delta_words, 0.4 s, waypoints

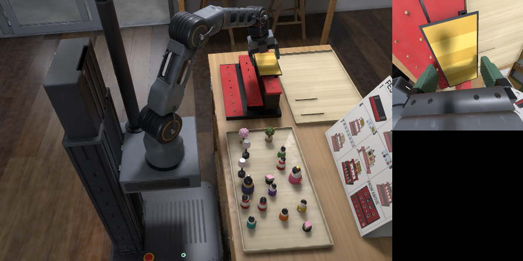R 231 796 1168, 26 96 0, 96 -26 3, 88. Base. Camera 962, -4 72 70, 100 6 0

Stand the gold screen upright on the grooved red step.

R left 28 up 8 near 2 tipaway 1 tipright 31 close 58 B500500500
